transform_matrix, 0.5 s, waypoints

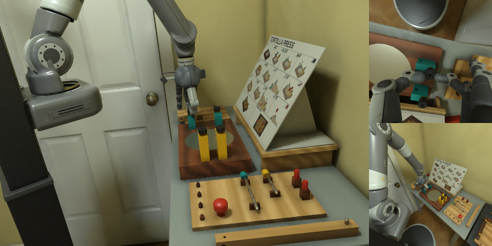R 484 -85 106, 0 0 -100, 42 91 0, 18, tips 0 -23 157, 30 99 175, 0 19 159, -30 100 175. Base. Camera -100 -926 461, 51 78 -36, 81 -58 -11
matrix: -0.909 0.417 -0.001 0.484 0.417 0.909 0.002 -0.085 0.002 0.001 -1.000 0.106; gripper: 0.018; thumb: 0.000 -0.023 0.157; index: 0.030 0.099 0.175; middle: 0.000 0.019 0.159; ring: -0.030 0.100 0.175
base: 0.000 0.000 0.000

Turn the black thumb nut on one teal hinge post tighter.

matrix: -0.619 0.785 0.001 0.481 0.785 0.619 0.001 -0.084 0.000 0.001 -1.000 0.104; gripper: 0.003; thumb: 0.000 -0.005 0.147; middle: 0.000 -0.009 0.141; ring: -0.030 0.099 0.175
